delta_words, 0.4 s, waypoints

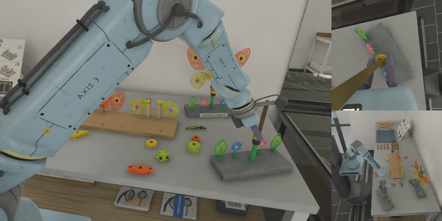R 284 338 528, 56 82 -7, -12 0 -99, 26. Base. Camera 464, 2 45 89, 100 -4 0

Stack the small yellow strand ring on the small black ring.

R down 6 tipaway 0 close 2 B500500500
